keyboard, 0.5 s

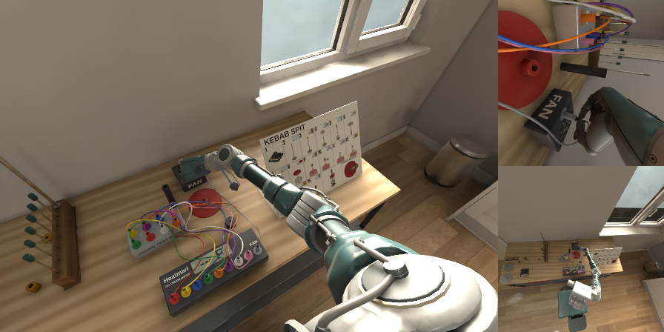R -226 655 549, -46 60 66, -82 1 -58, 0, tips 17 37 107, 19 53 108, 7 44 63, -9 42 57, -22 41 51. Base. Camera 740, 0 76 65, 100 0 0

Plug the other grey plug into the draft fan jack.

> d1 r10 s1 z16 thumb 0 -12 0 index -2 14 0 middle 0 1 7 ring -1 -1 4 little 0 -2 4
